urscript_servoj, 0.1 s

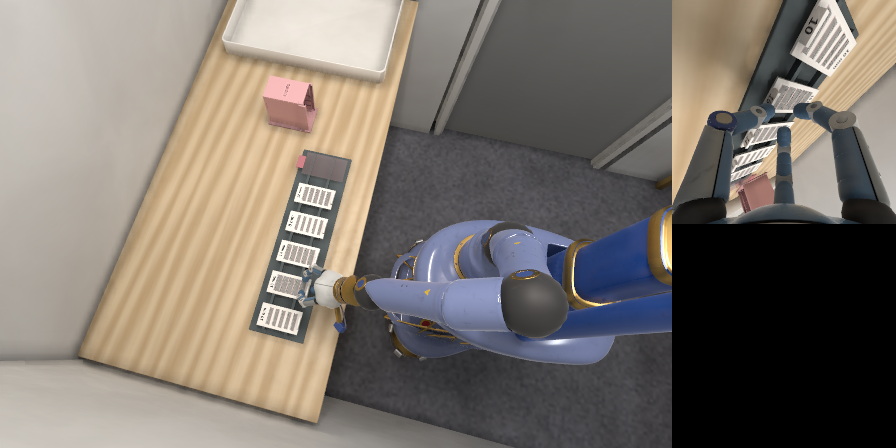R joints -81 30 -55 132 -39 -3 77, 493 175 68, 61 -2 -79, 79 -1 61, 26, tips 0 -21 146, 18 11 146, -18 11 146. Torso joints 485. Base. Camera 370 314 1106, 9 -30 -95, -97 -24 -1
servoj([-1.4081, 0.5236, -0.9605, 2.3075, -0.6738, -0.0483, 1.3364])
rq_move(209)
set_thumb([0.000, -0.021, 0.146])
set_index([0.018, 0.011, 0.146])
set_middle([-0.018, 0.011, 0.146])
set_torso([0.485])
set_base([0.000, 0.000, 0.0000])

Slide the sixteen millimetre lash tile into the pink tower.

servoj([-1.4022, 0.5282, -0.9554, 2.3086, -0.6731, -0.0563, 1.3361])
rq_move(208)
set_index([0.018, 0.011, 0.147])
set_middle([-0.018, 0.011, 0.147])
